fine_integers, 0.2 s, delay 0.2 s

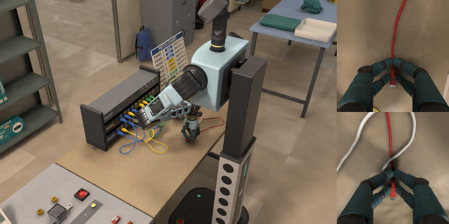R 316 -148 16, 0 -1 -100, -51 86 -1, 0, tips 18 -6 132, 19 8 132, -19 12 131, -19 -11 131. L 171 -24 16, 1 0 -100, -99 14 -1, 0, tips 18 8 132, 19 -7 132, -19 -11 131, -19 12 131. Base. Camera -485 1237 1219, 43 -68 -59, -84 -54 0
31626,-14779,1581,8368,-30251,103,0,1824,-558,13209,1857,804,13191,-1857,1191,13093,-1857,-1117,13051,17148,-2450,1558,-20603,23683,-75,0,1842,758,13168,1857,-677,13187,-1857,-1126,13050,-1857,1171,13095,0,0,0

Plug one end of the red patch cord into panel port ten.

34207,-13517,4746,7570,-30451,71,0,1908,2757,10677,1857,-3596,9291,-1857,-3103,9538,-1857,3062,9609,17876,-623,5457,-19962,24213,-3,0,1847,-2485,10810,1857,3768,9123,-1857,3164,9570,-1857,-3143,9512,4,13,-2
